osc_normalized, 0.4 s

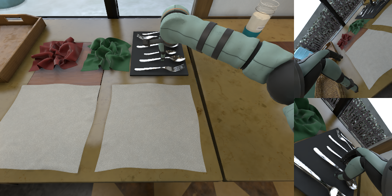R 727 -59 39, 0 0 -100, 100 1 0, 34, tips 13 16 104, 18 63 105, 4 63 105. L 345 442 186, 0 0 -100, -100 0 0, 81, tips 13 10 103, 18 -89 104, 3 -89 105. Base. Head 0 35. Camera 258 2 421, 56 0 -83, 0 -100 0

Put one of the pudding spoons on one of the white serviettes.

[0.000, 0.004, -0.073, 0.000, 0.000, 0.000, 0.15, 0.000, 0.000, 0.000, 0.000, 0.000, 0.000, 0.000, 0.000, 0.000, 0.000, 0.000, 0.000, 0.000, 0.000, 0.000, -1.00, 0.000, 0.000, 0.000, 0.000, 0.000, 0.000, 0.000, 0.000, 0.000, 0.000, 0.000, 0.000, 0.000, 0.000]
